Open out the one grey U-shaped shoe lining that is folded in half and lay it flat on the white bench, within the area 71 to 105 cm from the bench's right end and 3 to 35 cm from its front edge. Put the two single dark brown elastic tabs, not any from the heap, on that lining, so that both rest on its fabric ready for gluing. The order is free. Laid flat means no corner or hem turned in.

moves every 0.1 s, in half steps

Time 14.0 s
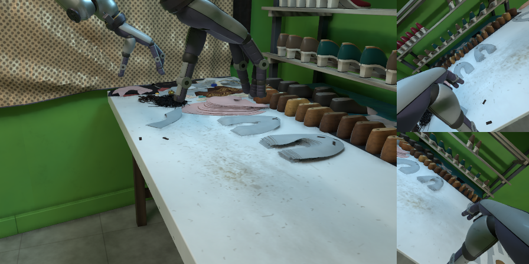C519 R506530402500600500592500538106t516488636i528615637m506616638r482616634 L452547539500600500408500461106t517512636i528385637m505384638r482384634

hold
Lm500501500
Lm500519500r501510502
Lm500542495r504541499
Lm500563476r506569479
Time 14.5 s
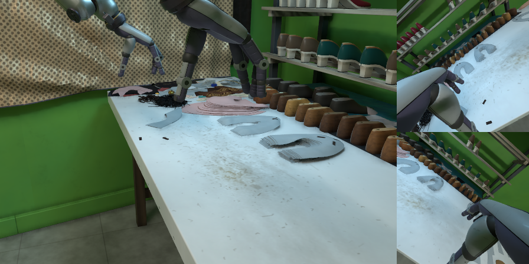C519 R506530402500600500592500538106t516488636i528615637m505616638r482616634 L452547539500600500408500461095t517512636i528385637m505417636r485413635

Li500501500m500557461r505567459
Lm500534468r503539464
hold
Lm500503495r500505490
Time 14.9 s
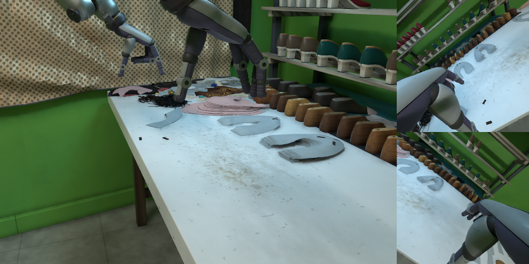C519 R506530402500600500592500538106t516488636i528615637m506616638r482616634 L452547539500600500408500461071t517512636i528386637m505463600r489467596

Li500501500r500503492
R507500481 L508514520501502503500t500494501i499509501
R516500450 L518534551504504506500t500489501i499514501
R522500429 L523548570505504510500t500487501i499514501r500500499
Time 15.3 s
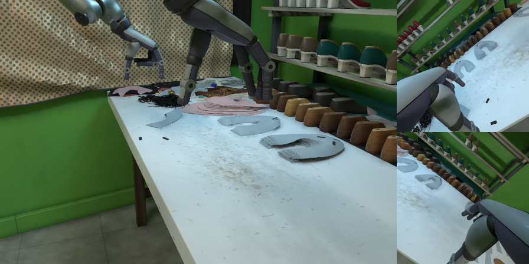C519 R509530395500600500592500538106t516488636i528615637m506616638r482616634 L454552546497600502407498463057t517504637i527398638m505463599r489469589

R524500423 L526550575505506510500t500488500i499510500
R524500423 L528552576505506508500t500496500i500504500
R524500423 L527550578507506509500t500496500i500503500
R524500423 L525548577507506511500t500496500i500503500r500500499
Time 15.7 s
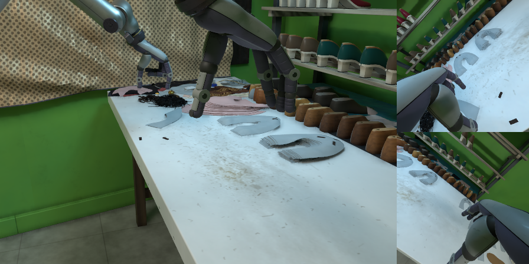C519 R514530379501600500592499538106t516488636i528615637m505616638r482616634 L459563563489599505406492467045t517496637i527405639m505463599r489469588

R525500424 L525550577507506511500t500487500i499512500m500502496r500501496
R523500425 L526550575507506509500t499500500i500500499m500501500r500500499
R523502425 L526550575507506509500t500502500m500500501r500500501
R523500425 L526550575505506508500i501494500
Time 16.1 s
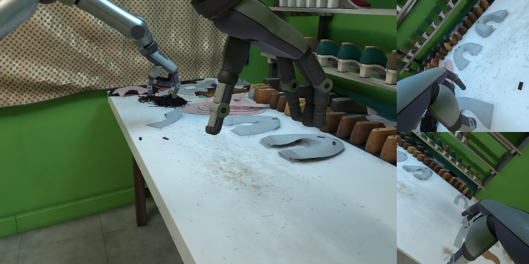C519 R520530362501600500592499538106t516488636i528615637m505616638r482616634 L464575579482598509406485471041t517492637i526406638m506464598r489470587

R524500428 L526548575505506508500
R522500434 L524544568507504509500
R518500445 L520536556506504506500
R515500452 L519530552505504504500
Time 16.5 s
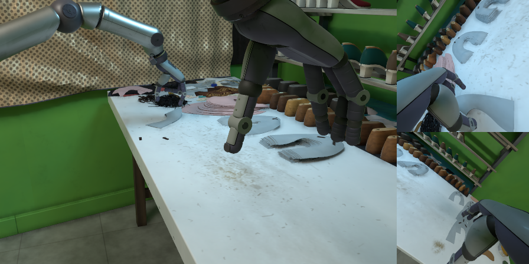C519 R524530349501600500592500538106t516488636i528615637m505616638r482616634 L468584593476596513406480473042t517493637i526405638m505464599r489470588

R511500464 L515524540505504504500
R505500481 L508512520
hold
hold
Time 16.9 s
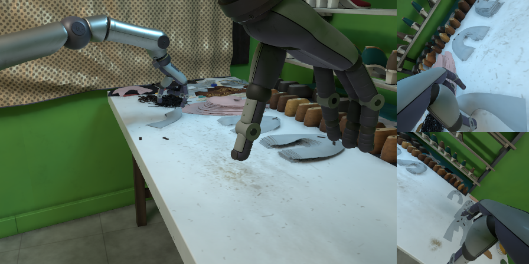C519 R525530345500600500592500538106t516488636i528615637m505616638r482616634 L469586597475596515406479474042t517493637i526405638m505464599r489470588

hold
hold
L503510514511504504500
L507520528523508508500
L511526534528512510500
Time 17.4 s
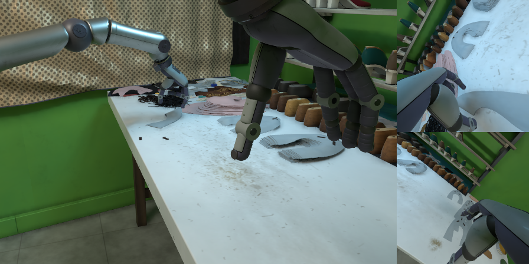C519 R525530345501600500592500538106t516488636i528615637m506616638r482616634 L469588601472593523406478475042t517493637i526405638m505464599r489470588

L511524534529512508500
L508526531527510508500
L507526528524510509500
L506526517515508505500
